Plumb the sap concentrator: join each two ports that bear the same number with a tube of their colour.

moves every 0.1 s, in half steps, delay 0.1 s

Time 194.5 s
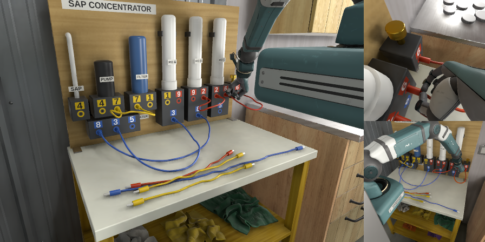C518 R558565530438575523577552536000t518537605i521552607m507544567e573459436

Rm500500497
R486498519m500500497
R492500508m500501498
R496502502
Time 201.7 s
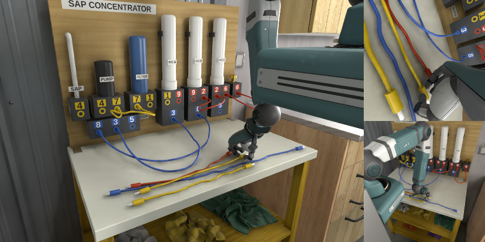C518 R557602446533591524429507571003t518534606i518559607m507543573e558464434

R499500498513476484500t501505499i501495499m500500497
R499500498518478486500m500500497
R499500498518478486500m500500497
R499502498518480486500t500506497m500500497
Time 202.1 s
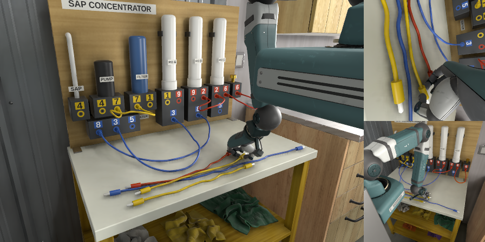C518 R557601447538583542418509557002t518534606i519559607m507543569e556468434

R500502500517484489500
R500502500516488491500m500500497
hold
R500502500504498498500
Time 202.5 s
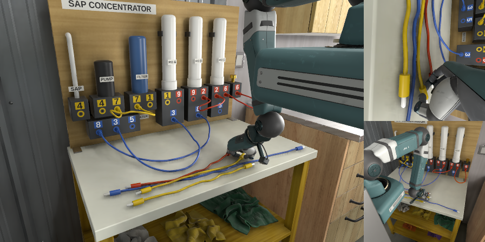C518 R557601447539575553414509550002t518534606i519559608m507543565e555472434

Rm500501498
hold
Rt500507497i501493497
Rt501512494i502489494
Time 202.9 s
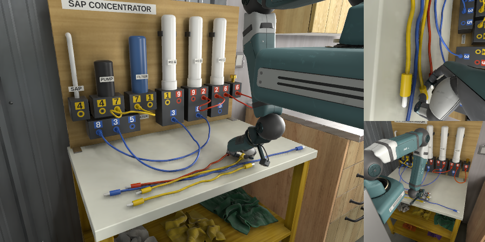C518 R557601447538575554414509550002t518534606i518559608m507544563e555473434

R501498502t502516491i503485491
R498484501
R496466502500498500500t502517490i503484491
R492444501498496496500i503485491m500501499
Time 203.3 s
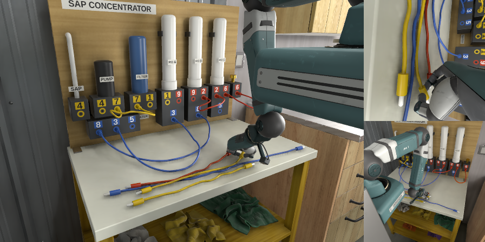C518 R557598447538575554413509549002t519534606i518558607m507544563e555469434

R489426500496492495500
R485412500494490492500
R478406500494488492500
R466408501492486492500
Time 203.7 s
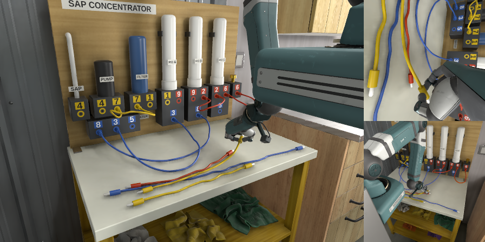C518 R553580447538575554411515542002t519535606i519558608m507545563e553447428

R452414501494482492500
R435428501494476492500
R420444501494472492500
R409460500494472492500
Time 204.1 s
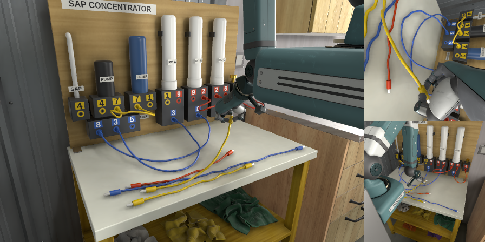C518 R540564448534575557406522526002t518535606i519558608m507545563e549427415

R402470498494470492500
R400478499496470491500
R397482498497472493500
R396488496495474493500
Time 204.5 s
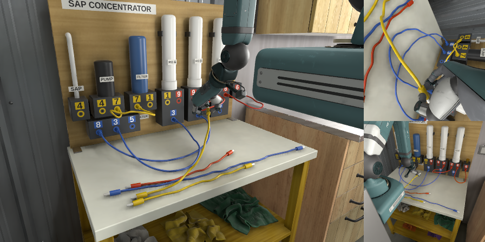C518 R519559448526575561404529504002t518535606i519558608m507545563e541422405

R396492496496474491500
R396496496496474491500
R396498494497476493500
R396498494497476493500
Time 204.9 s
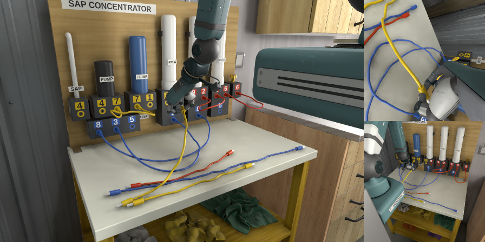C518 R497557448519575563408535486002t518535606i519558608m507545563e533423400

R396500494499476492500
R396500496499478492500
R397502498496480491500
R397502498497480493500
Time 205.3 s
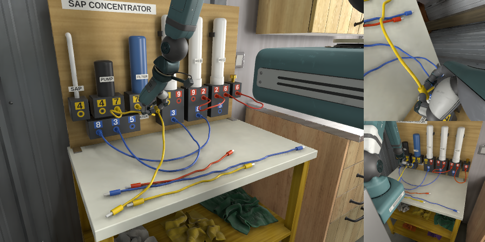C518 R472558448513575564415542468002t519535606i519558608m507545563e525428397

R397502498499480492500
R396504501499482492500
R397506502499482492500
R399510508499484492500
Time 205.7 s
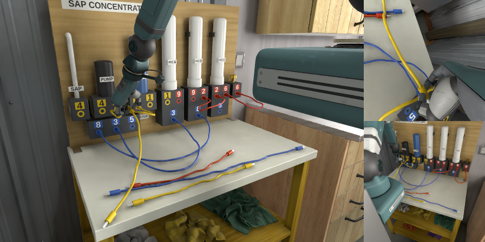C518 R450559448509575565423547457002t518535606i519558608m507545563e516438395

R403514513499486492500
R423520524500490494500
R446524532500494496500
R469522530
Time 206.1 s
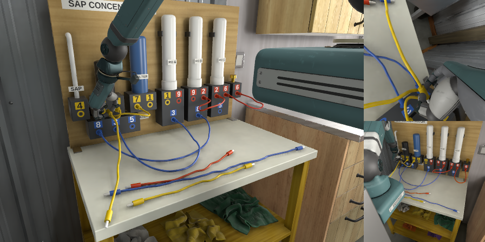C518 R436563453509575565429551451002t519535606i519558608m507545563e509455397

R483514522500500500500
R492506512500500500500
hold
hold
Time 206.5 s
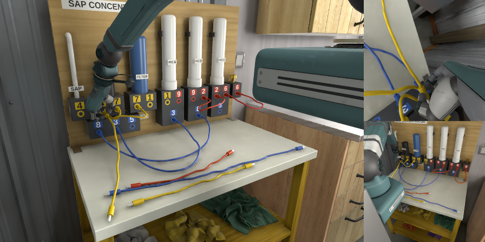C518 R434565456510575565429551451002t519535606i519558608m507545563e509461398

hold
R498502505
R494504511
R494504516500502500500
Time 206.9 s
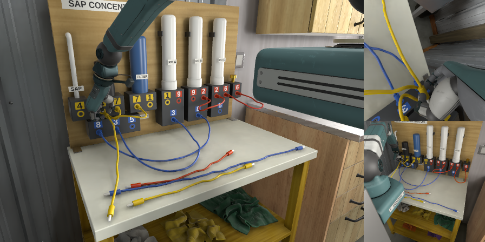C518 R433565457510575565429551452002t519535606i519558608m507545563e509462398

R495502515
R495502513
R494500511
R492498512
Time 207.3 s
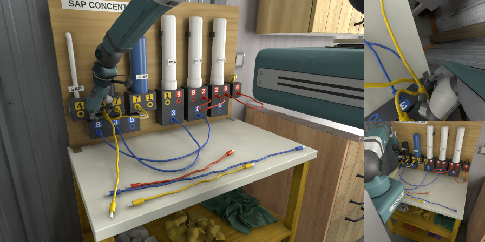C518 R432566460510575565429551452002t518535606i519558608m507545563e509466399

R494498511
R494494507
R492490506
R492490506
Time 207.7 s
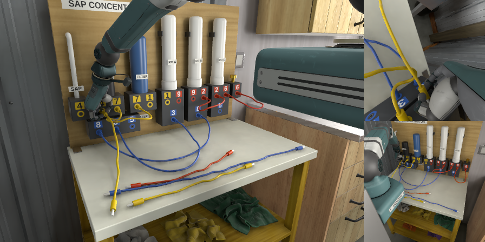C518 R431565461511575565429551452002t519535606i519558608m507545563e508468399

R492490506
R495494509
R498496510501502502500
R496500510
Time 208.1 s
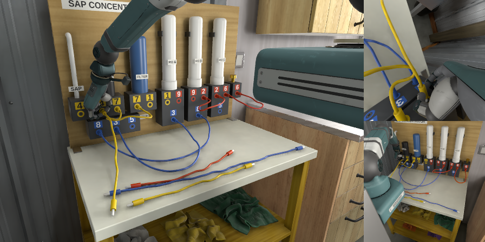C518 R430565461511575565428551452002t520535606i519558608m507545563e508469400

R496502510
R496498510
hold
hold
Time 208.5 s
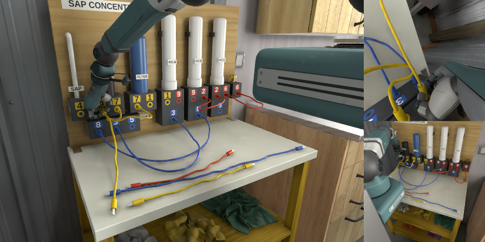C518 R430565462511575565428551453002t520535606i519558608m507545563e508470400

Rt499517491i503484490
hold
R498496505
hold
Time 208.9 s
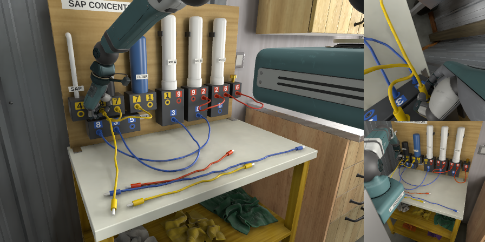C518 R430565462511575565428551453002t520535606i518558608m507545563e508470400

R498496505t500513493i503487492
R499498503t500504498i501495498
R499498498500500500500t500499500i500501500
R506500489t500496501i500503500
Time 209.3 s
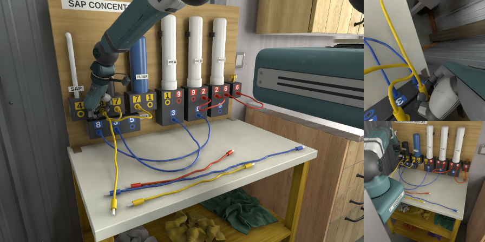C518 R430565462510575565428551452003t520534606i518559608m507545563e508469400

R512500477500498500500t500496501i500504500
R517500469
R516498471500498500500t500500499m500500501
R510500483t499500499m500499505
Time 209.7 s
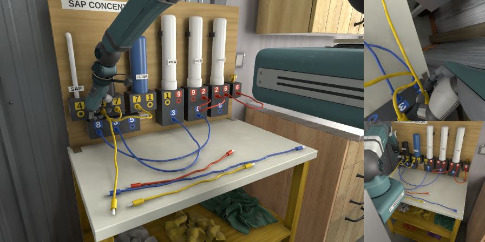C518 R433565456509575565429551451008t520531607i518562608m507545563e509462398

R504500494m500498507
Rt498500500m500498507
Rm500500506
Rm500500505
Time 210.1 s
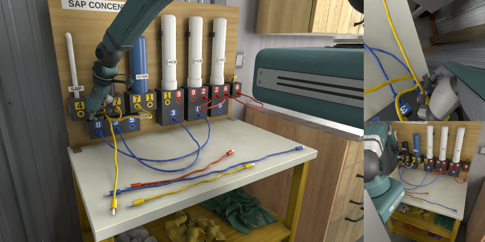C518 R433565456509575565429551451007t518531606i518563608m507543571e509461398

hold
Rt500505500i500495500
R498500501
Ri500495500
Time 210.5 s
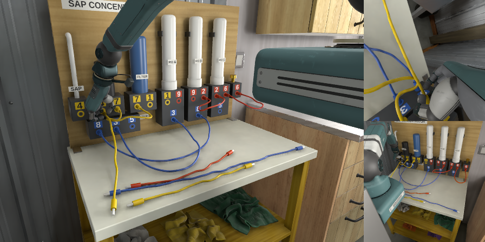C518 R433565456509575565429551451002t518534606i518559608m507543574e509461398

R498500501i501495500
R499500503t500501500i501495500
R498500505t500496500i501495500
R498500505t500499499i500497498
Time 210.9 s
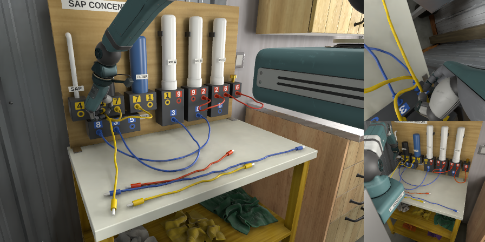C518 R433565456510575565429551451000t518536606i519554609m507543574e508462398

R497498508t500505497i501494496m500500498
R494498511t501510496i502492495m500500497
R491498515t501510495i502492495m500500497
R487496521500502500500t500509496m500500497
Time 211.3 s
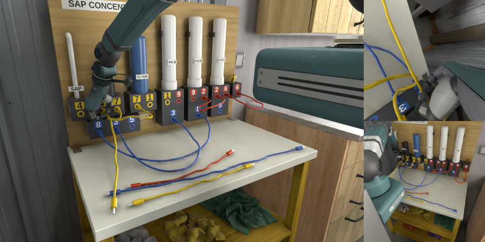C518 R432565458510575565429551451000t520536605i525552607m507543571e508464398

R485496526i497492496m500500497
R484496529501502502500i495493496m500500497
R483498531m500500497
R482500529t497508497i497492496m500500497
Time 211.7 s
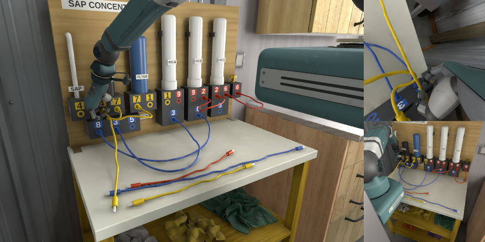C518 R431565459511576565429551452000t520537604i519553606m507543567e508468399

R484494529i501491497m500500497
R488494523m500500497
R494498511
R499500503501500502500m500501498
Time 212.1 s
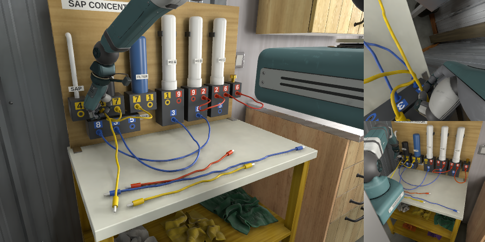C518 R431565459510575565429551452000t520537605i519553607m507544564e508466399

R504500498
R503500497
Rm500501499
R502502499t499509496i502490495
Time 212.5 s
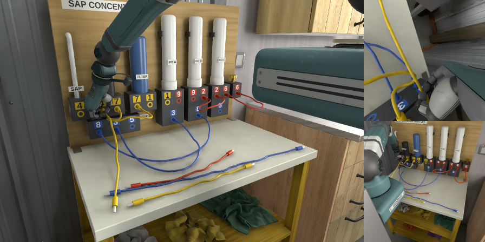C518 R432564458510575565429551452000t519537605i519553608m507545563e508464399

R502502499
Ri502490494
hold
hold
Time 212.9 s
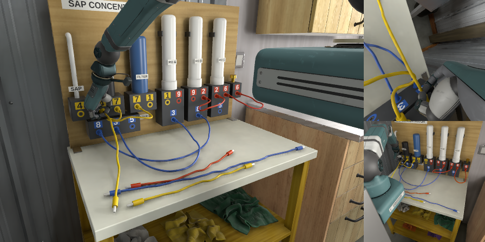C518 R432564458510575565429551452000t520537606i520553608m507545562e508464399

hold
Rt499508496i501491495m500500501
R502500499t499503498i500499497m500499505
R500494496t498496500i498507499m500497508
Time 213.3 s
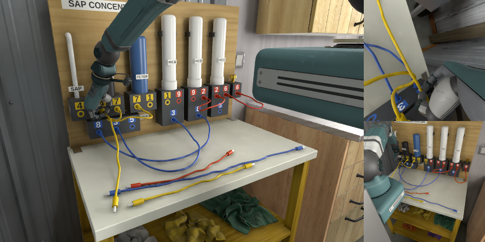C518 R432564458510575565429551452000t520537606i519553608m507545564e508464398

R498486490500498500500t498493501i498510500m499499508
R499474477t498493501i498510500m500500504
R504460464499502503500t499496501i499505501m500500502
R516454445495514509500t500499500i500501500m500500502
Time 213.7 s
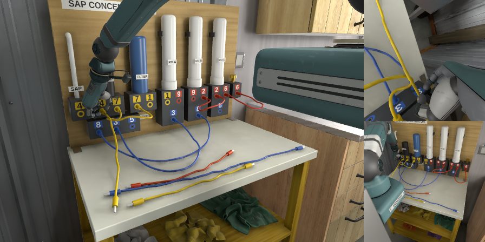C518 R432558452509576564427549452008t517531607i518564608m507543571e509456396

R528456432492522512500m500500503
R533470419490524513500
R535486413488524514500
R536498411488524512500
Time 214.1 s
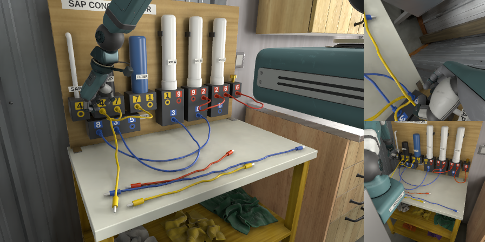C518 R438553437511581557416539461008t518531607i518563608m507543574e512438389

R536504411488522512500
R536510411486520513500
R534514412486520513500
R532518411486520513500
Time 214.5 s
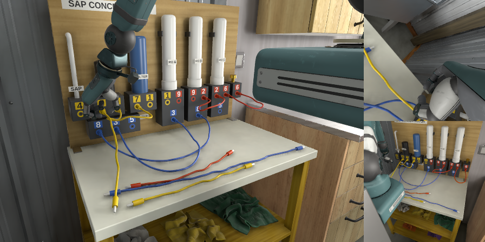C518 R446555417511587547408527472008t518531607i518563608m507543574e514430382

R532524412486520513500
R531534415484518513500
R529542420484518513500
R527556430483520511500
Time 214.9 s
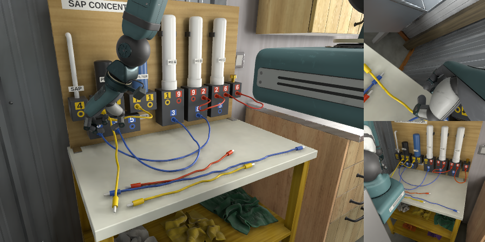C518 R454564397508594534402514485008t518531607i518563608m507543574e513428376

R524568438483520511500
R519578447481522512500
R516582456481522512500
R512574467485520511500
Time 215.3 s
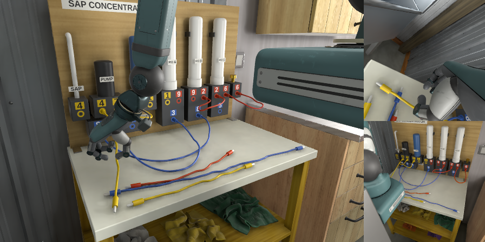C518 R457578387504597522400505498008t518531607i518563608m507543574e505440374

R510562476486516508500
R507544482492512506500
R505528487493506505500
hold
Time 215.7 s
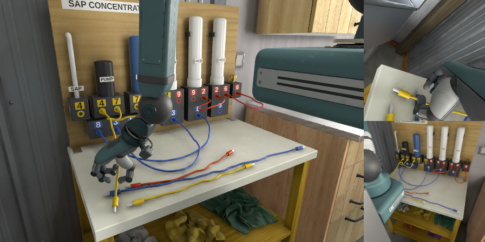C518 R459589383501599514400500507008t518531607i518563608m507543574e501449373

hold
R500500500500500500500
hold
R500502500
R497516497504494500500
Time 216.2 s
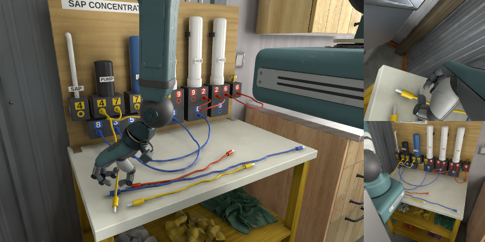C518 R459590383501599514400500507008t518531607i518563608m507543574e501450373

R493532494506488500500
R492544492508486499500
R495544493509486501500
R498536494507488501500
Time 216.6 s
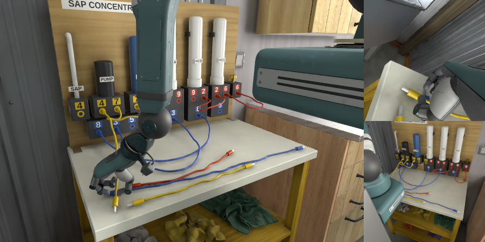C518 R458598381500598520400500498008t518531607i518563608m507543574e498458372

R498524496504492500500
R495512498503496501500
R488504498
hold
